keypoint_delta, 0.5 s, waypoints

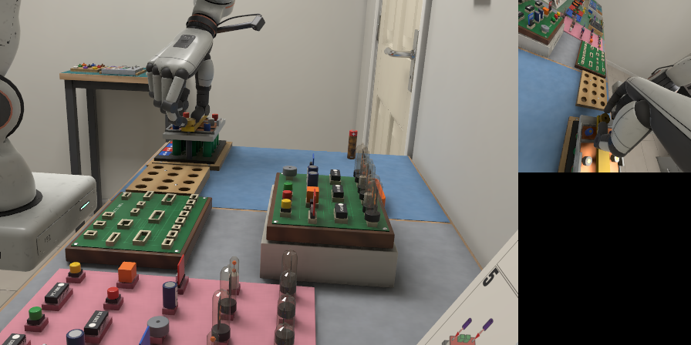R -136 251 1081, 0 100 1, -46 1 -89, 12, tips 24 43 154, 25 91 156, 9 61 103, -14 57 91, -31 58 81. Base. Camera 338, 1 31 95, 100 -4 0

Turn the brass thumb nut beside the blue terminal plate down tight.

R500500499470500492530500504t500500501i500499500m499500501r500500502l501499502 B500500500
